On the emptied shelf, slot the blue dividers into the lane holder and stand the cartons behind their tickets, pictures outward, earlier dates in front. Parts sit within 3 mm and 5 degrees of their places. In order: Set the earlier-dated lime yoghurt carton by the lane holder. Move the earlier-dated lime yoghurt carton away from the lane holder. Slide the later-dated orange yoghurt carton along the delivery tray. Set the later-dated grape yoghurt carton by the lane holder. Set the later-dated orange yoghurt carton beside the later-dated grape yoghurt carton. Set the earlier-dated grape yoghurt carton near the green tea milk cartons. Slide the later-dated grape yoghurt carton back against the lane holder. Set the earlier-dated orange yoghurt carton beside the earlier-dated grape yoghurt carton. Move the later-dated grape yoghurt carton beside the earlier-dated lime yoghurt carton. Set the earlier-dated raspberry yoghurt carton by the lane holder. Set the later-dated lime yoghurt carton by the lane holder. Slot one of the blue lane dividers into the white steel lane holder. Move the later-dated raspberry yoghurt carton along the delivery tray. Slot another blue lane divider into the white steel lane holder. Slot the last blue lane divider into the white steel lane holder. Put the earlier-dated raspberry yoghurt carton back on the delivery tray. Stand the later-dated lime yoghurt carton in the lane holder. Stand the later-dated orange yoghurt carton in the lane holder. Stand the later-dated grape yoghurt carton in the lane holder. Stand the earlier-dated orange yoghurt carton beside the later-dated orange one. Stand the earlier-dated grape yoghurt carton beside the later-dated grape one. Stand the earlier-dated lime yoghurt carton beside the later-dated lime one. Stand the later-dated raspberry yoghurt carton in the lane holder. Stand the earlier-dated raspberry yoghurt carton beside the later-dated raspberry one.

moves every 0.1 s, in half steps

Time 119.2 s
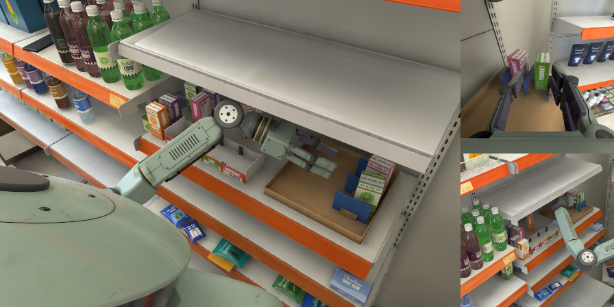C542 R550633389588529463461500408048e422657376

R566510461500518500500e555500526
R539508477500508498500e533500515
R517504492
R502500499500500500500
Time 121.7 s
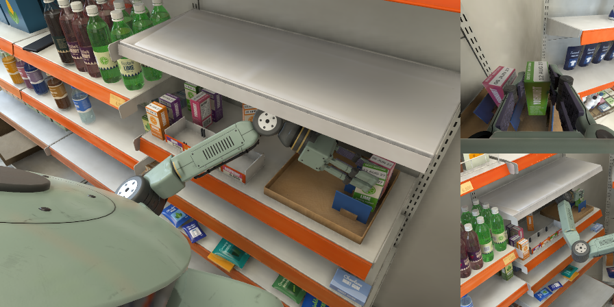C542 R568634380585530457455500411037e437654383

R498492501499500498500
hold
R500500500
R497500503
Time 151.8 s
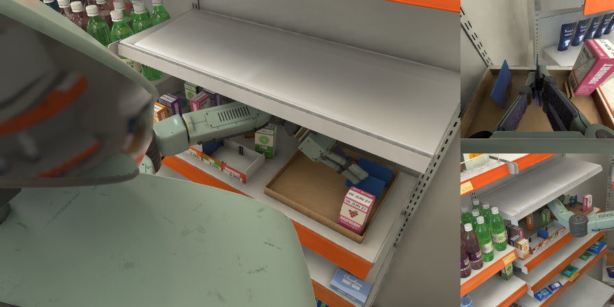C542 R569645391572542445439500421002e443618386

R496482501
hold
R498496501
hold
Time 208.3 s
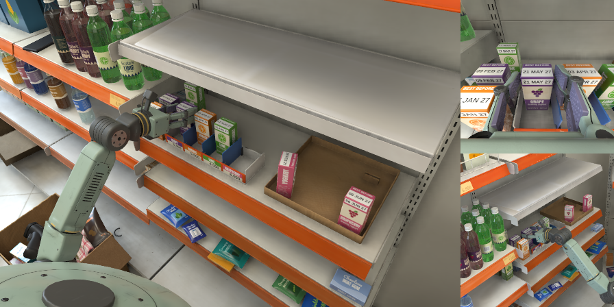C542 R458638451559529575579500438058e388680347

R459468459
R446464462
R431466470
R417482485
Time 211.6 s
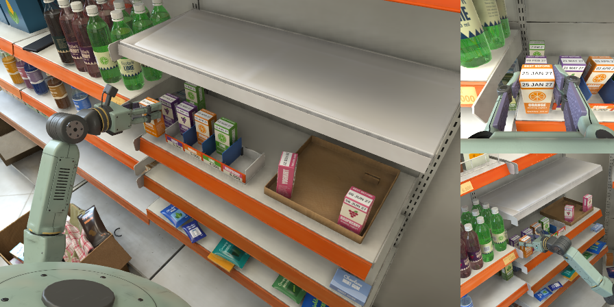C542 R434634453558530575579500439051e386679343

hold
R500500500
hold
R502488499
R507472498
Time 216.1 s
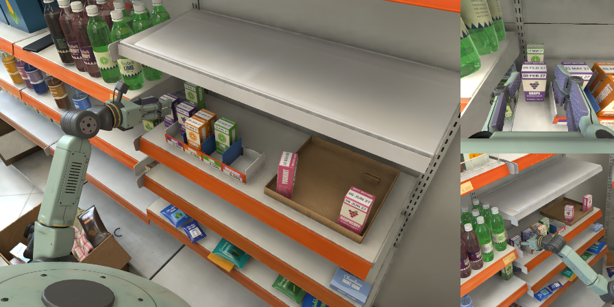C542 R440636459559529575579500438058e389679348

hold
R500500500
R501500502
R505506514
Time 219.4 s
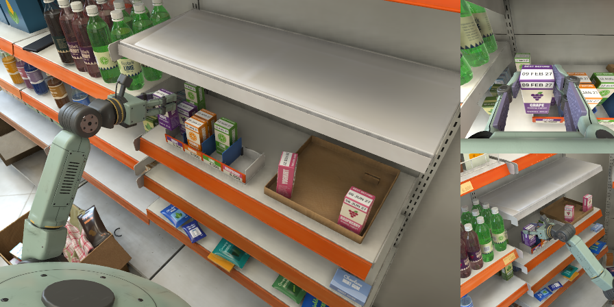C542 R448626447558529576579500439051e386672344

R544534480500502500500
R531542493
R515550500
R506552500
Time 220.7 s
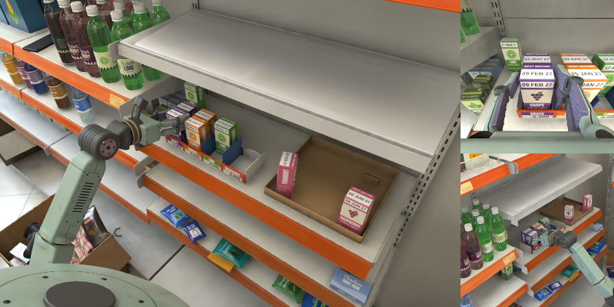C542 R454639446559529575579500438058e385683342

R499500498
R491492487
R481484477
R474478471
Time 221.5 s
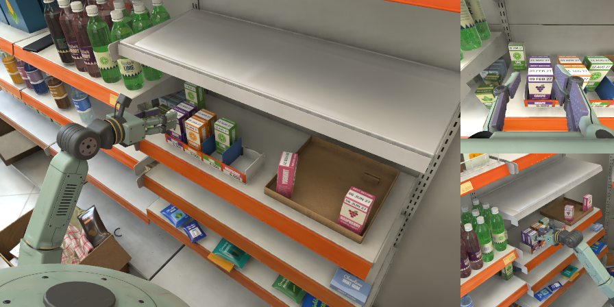C542 R446632439559528576579500438058e382680337

R493462544505500495500
R509472570506500493500
R521482588508498494500
R531498599508496494500
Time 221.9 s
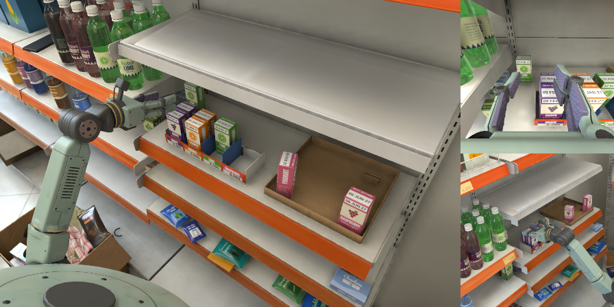C542 R447626452560523576579500438058e387677346

R537508600507496496500
R538514596
R537518592500498500500
R530520578495498505500
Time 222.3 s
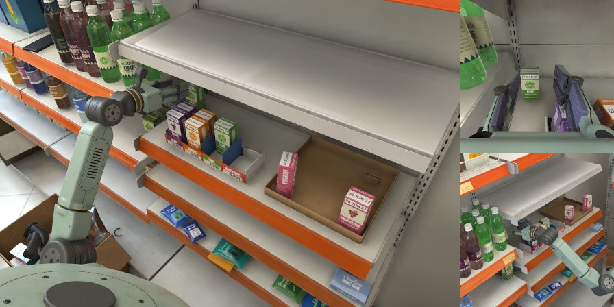C542 R454628472560520578579500439058e397675359

R523522564492498506500
R513526545492500506500
R505530528492500506500
R502522515
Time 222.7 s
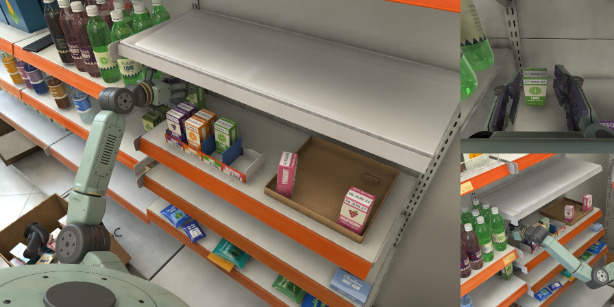C542 R457633482559527576579500439058e404671365

R501508504500500502500
hold
hold
hold
hold
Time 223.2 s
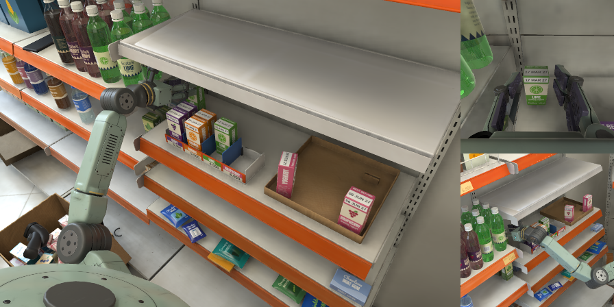C542 R457634482559528576579500439058e404671365

R501506502
R503514505498502501500
R507520514
R513520524
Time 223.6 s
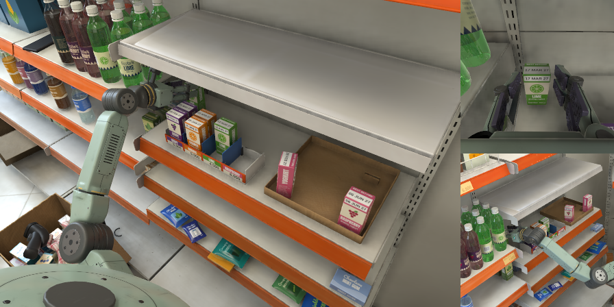C542 R458637484559529575578500438058e405672366

R519522530
R521520530
R519516523
R511510513
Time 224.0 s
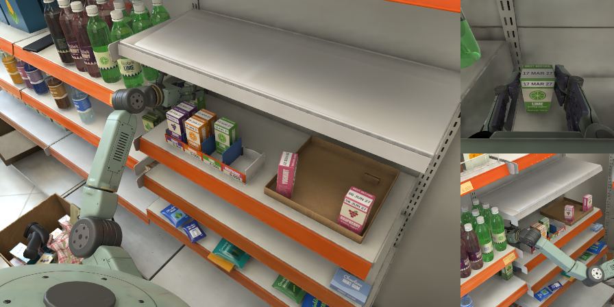C542 R462641490559529575578500438058e409672369

R505504505
hold
hold
R500500500500500500491
hold
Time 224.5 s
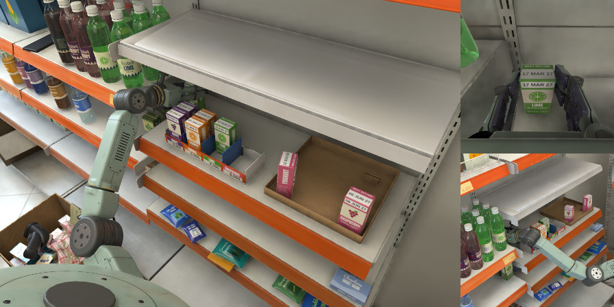C542 R462641490559529575578500438057e410672370

hold
hold
R500498500
R500492500
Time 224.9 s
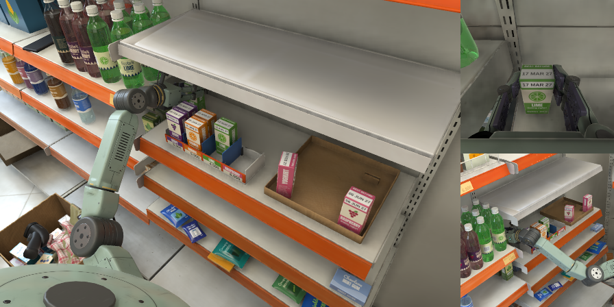C542 R462641490559529575578500438051e410672370

R499482498
R497472489500498500500
R492470482
R489472479502498499500
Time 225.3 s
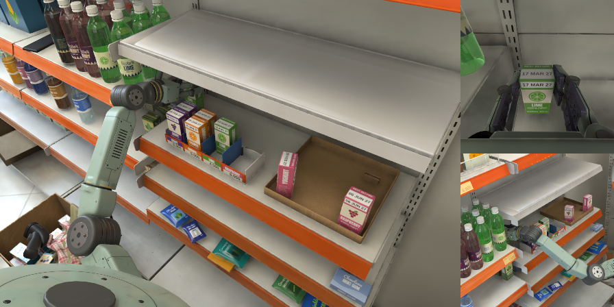C542 R461636488558529576579500439051e409670369

R486478480503498497500
R489488487502498499500
hold
hold
hold
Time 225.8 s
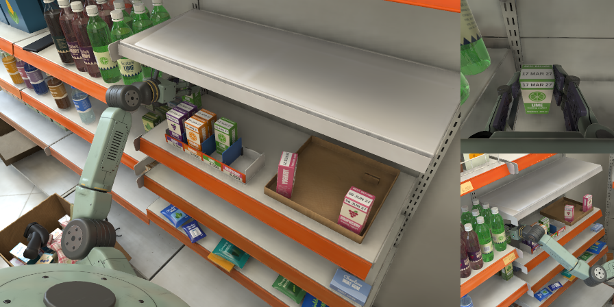C542 R460634485558528577580500440051e407670367

R485490484502498499500
R470482464
R449476440503496497500
R441478423503496497500
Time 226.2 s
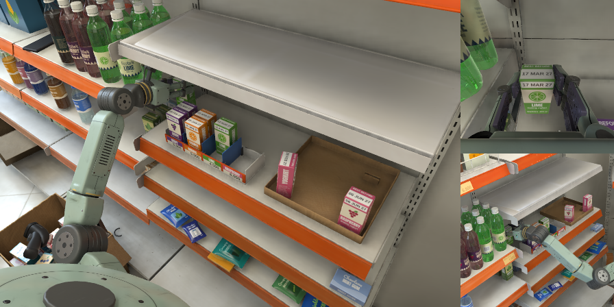C542 R454631479557526578581500441051e401671362

R433474413502496499500
R436472412500496500500
R439474408498498501500e452504436
R445478406495498503500e458506438
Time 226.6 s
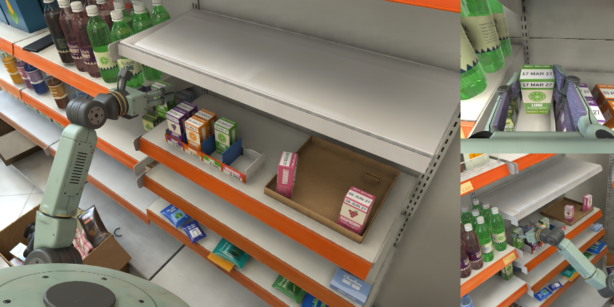C542 R441626461554526580583500444051e389673349

R463484408495500503500
R487490412495502503500
R514494413
R540494413498504501500
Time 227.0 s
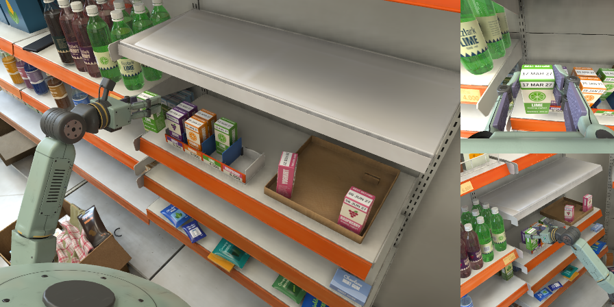C542 R437624443554529579583500444051e383673337

R562496417498504501500
R576498420498504501500
R586498423498504501500
R590498428498506501500
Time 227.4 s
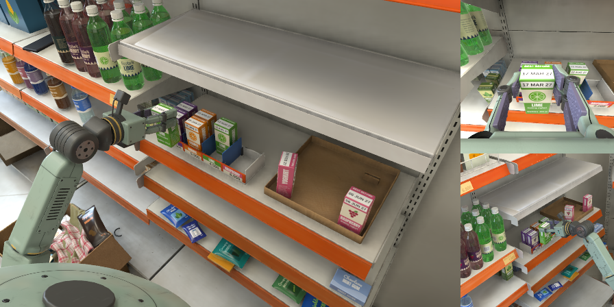C542 R452624426555530578582500442051e380672331

R597500436498506501500
R596504448
R588506471500506500500
R571510497
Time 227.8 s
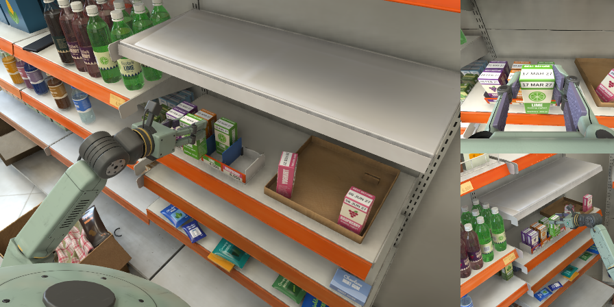C542 R471624416557532576580500440051e381666331

R560518523502504499500
R550524539503502497500
R536532538503502497500
R520536528
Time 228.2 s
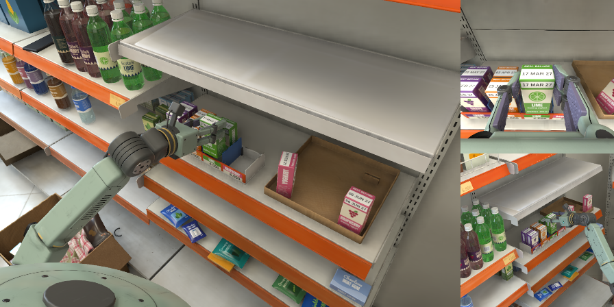C542 R481629422559530575579500438051e384665337

R507542514
R500546506
R500538500
R500524500
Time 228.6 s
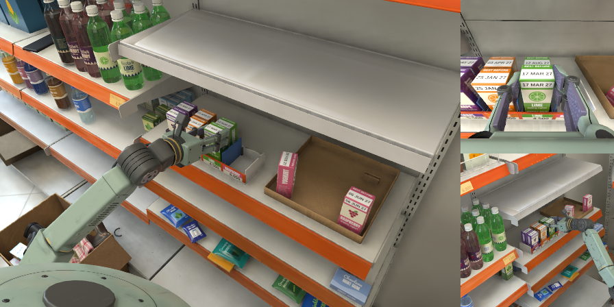C542 R482638424559529575579500438051e383671337

R500512498
hold
hold
hold
R500500500500500500507
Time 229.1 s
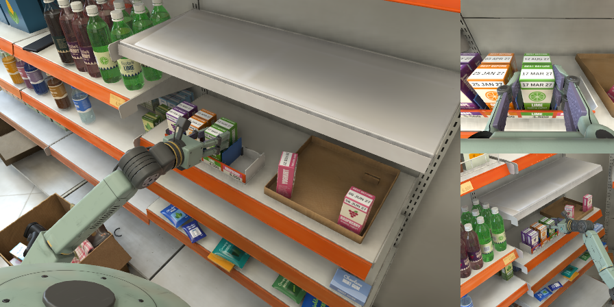C542 R482640423559529575579500438051e383672337

hold
hold
hold
R494496492
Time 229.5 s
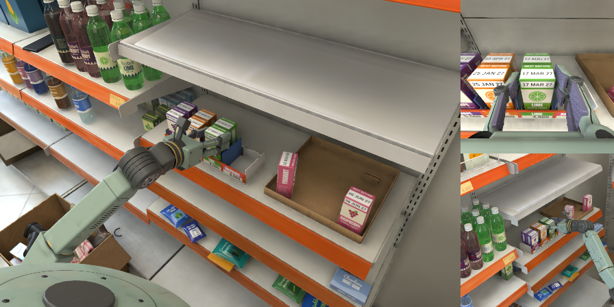C542 R482640423559529575579500438058e383672337

R483486479
R476478465
R477476461
R493478453500502500504
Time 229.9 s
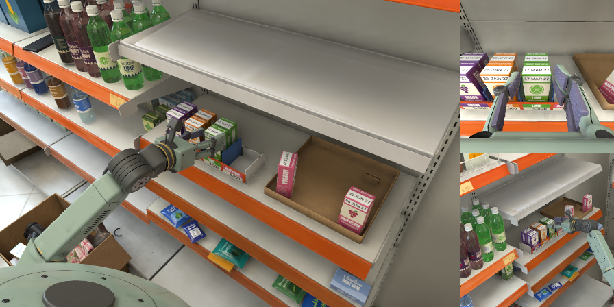C542 R478636417559529575579500438058e381672332

R513478439500504500500
R541482428500506500500
R565488424500508502500
R585494426500510502500
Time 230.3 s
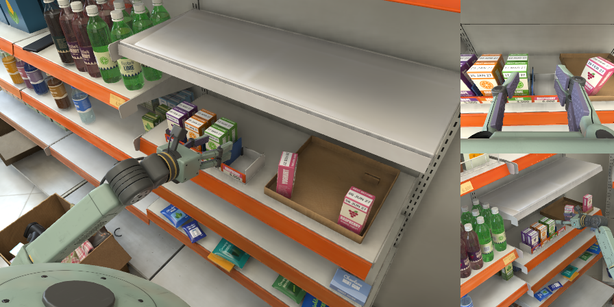C542 R485632404562529573576500436062e380667330

R592496430500510500500
R598498432498510500500
R595498433500510500500
R599500434500510500500
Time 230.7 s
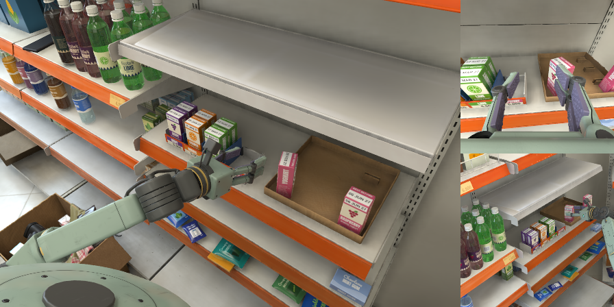C542 R505632390566530569572500431062e385655334

R597500436500510498500
R597502436500510500500
R596500438500510500500e563438553
R599502436500508500500e584454585
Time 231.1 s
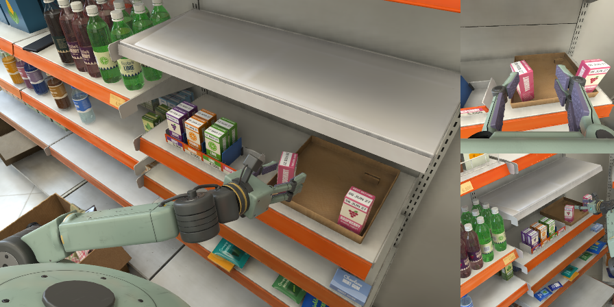C542 R524632377570530565568501427062e395640341

R596504440e604468605
R584504447e607472589
R566502459500498500500e595472565
R539502475e561482536
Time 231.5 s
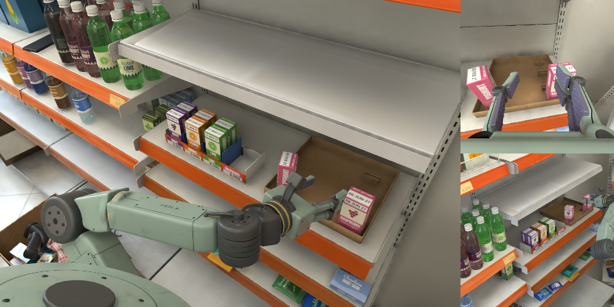C542 R541632366571530564567500426062e415634359

R517502488e529492516
R503502497
hold
hold
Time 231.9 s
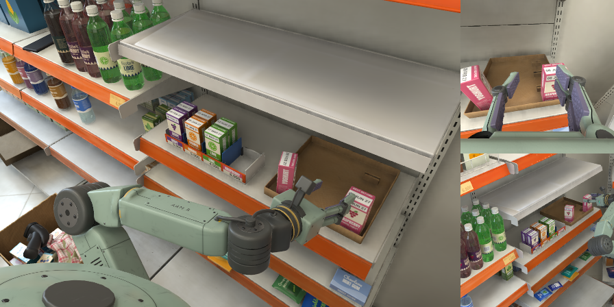C542 R544633364571530564567500426062e419632361

Re507510514
Re524528537
Re539542551
Re546548553
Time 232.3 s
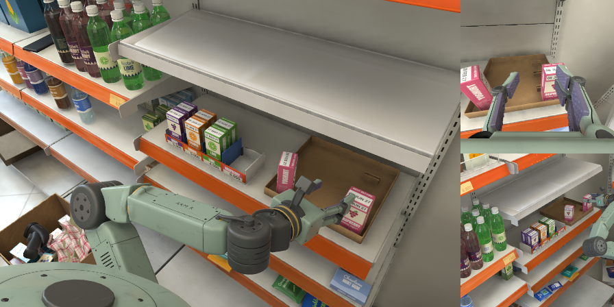C542 R544633364571530564567500426062e423637367

Re549548552
Re535532534
hold
hold
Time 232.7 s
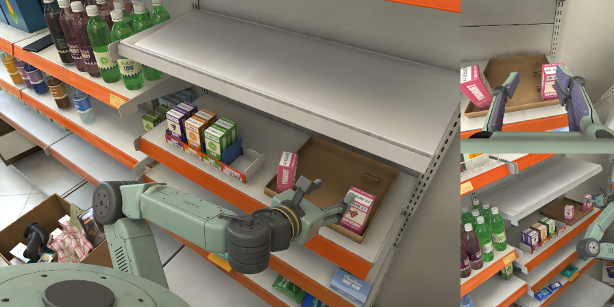C542 R544633364571530564567500426062e430644374

R504500499500498500500
R519504490500494500500
R534506480500490500500e559462505
R539510475500486500500e582462508
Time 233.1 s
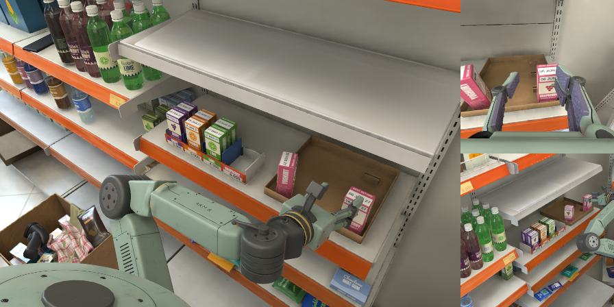C542 R548634361568530567571500429062e436640374

R534510478500484500500e576458501
R520506486
hold
hold
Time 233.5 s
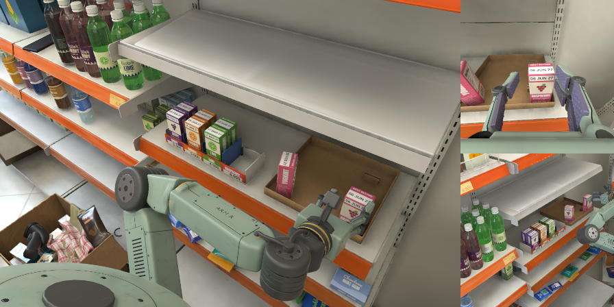C542 R552635359563530572575500434062e446634373

hold
R510502502500502498500e508510508
R518506502500504498500e521518516
R521512507500498500500e534512513
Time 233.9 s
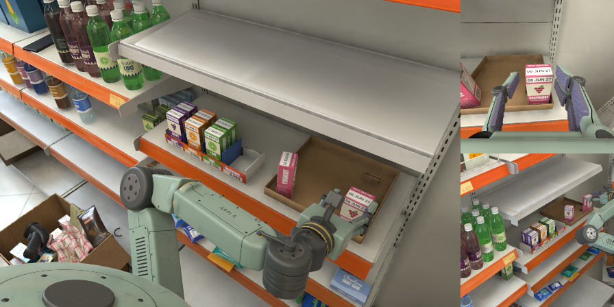C542 R554636360565529571574500432062e448636375

R518514509500490500500e538498505
R519518515500488500500e531492500
R517516521500492500500e518496501
R515514520500496500500
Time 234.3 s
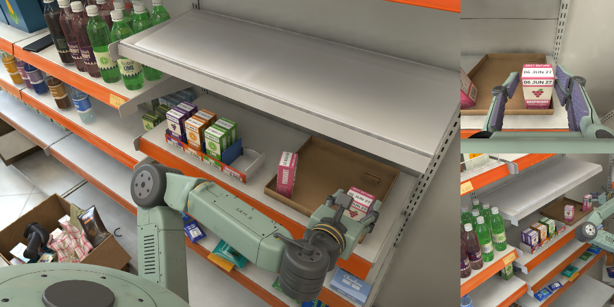C542 R558639363560529575578500438062e454635376

R513510516
R506506508
R501502502
hold
R500500500500500500487
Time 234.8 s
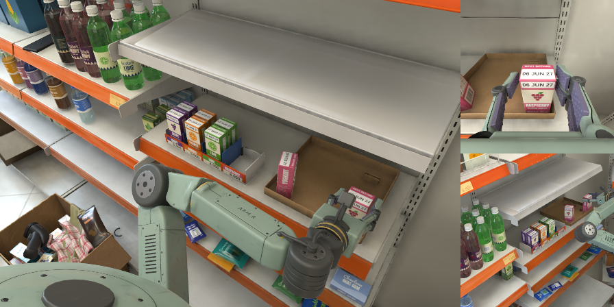C542 R559640365559529575578500438062e454636376

hold
hold
hold
R498498500
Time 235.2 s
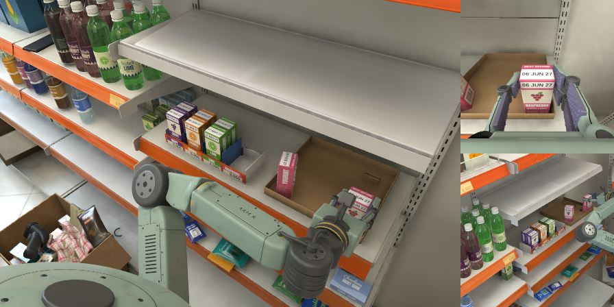C542 R559640365559529575578500438051e454636376

R498490500
R500478500
R500470500
R500468502
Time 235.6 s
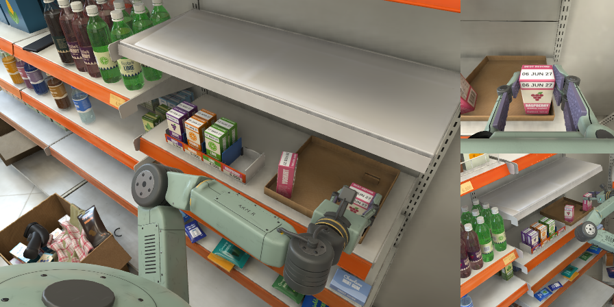C542 R559637365559529575578500438051e454635376

R498476508
R497482512
R498492510
R499496504
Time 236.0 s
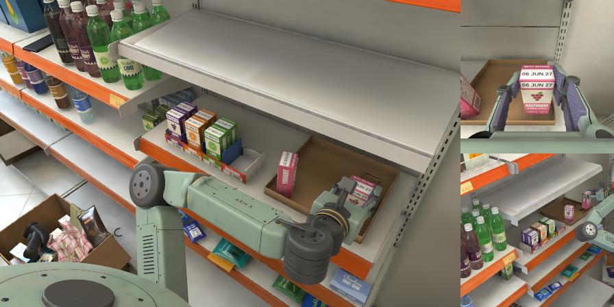C542 R558633366559529575578500438051e453635375

R500498500
hold
hold
hold
R500500498
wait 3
R491498520502502499500
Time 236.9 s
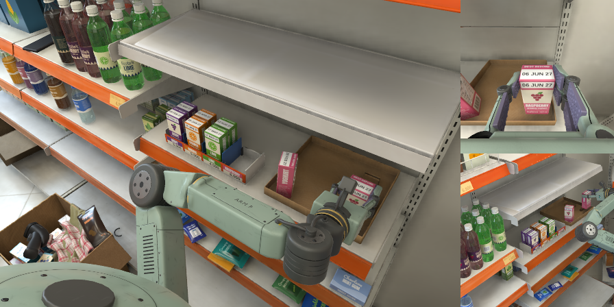C542 R559633366559529575578500438051e453635375

R480496547
R466494578503500497500
R459492595503498497500
R451494603505498495500
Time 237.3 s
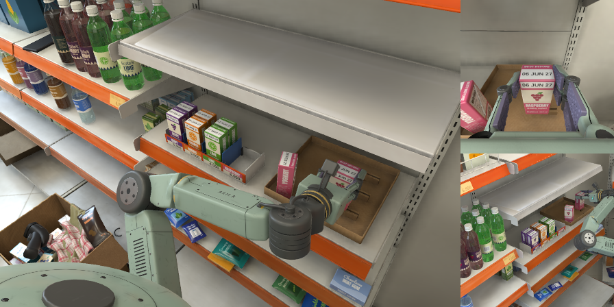C542 R553632380560527575578500438051e442643378

R445494604505500495500
R436492597505500497500
R430490588505500497500
R418486578
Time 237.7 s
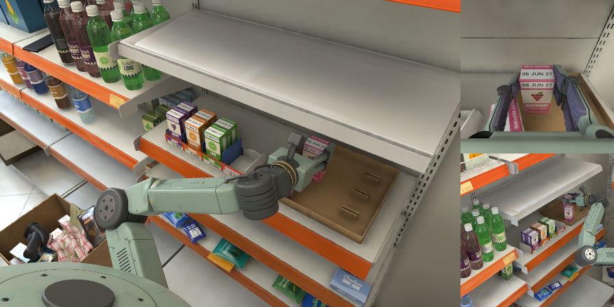C542 R541631400561523576578500438051e426657377

R408484570502498499500
R399478555500498500500
R396480546498498501500
R397484542495500503500
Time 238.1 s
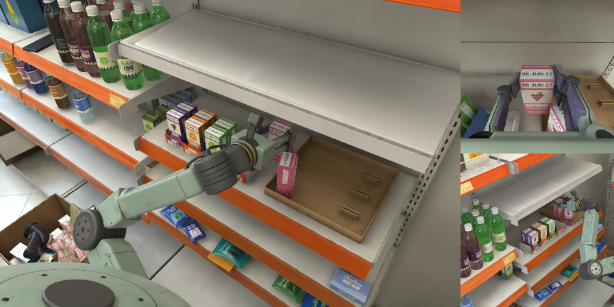C542 R520627412560523577579500438051e411667370

R408494539495500505500
R428506533495500505500
R450520525495500503500
R473532516
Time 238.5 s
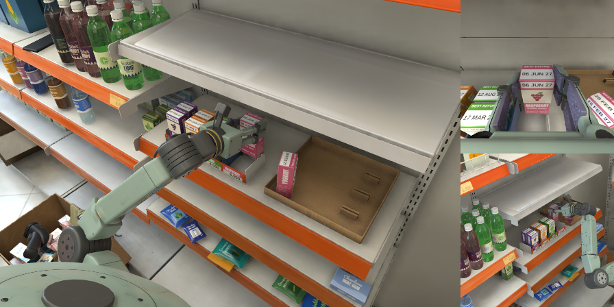C542 R505628419560528575578500438051e403673365

R483540510498498501500
R493544504
R498542501
R500532498
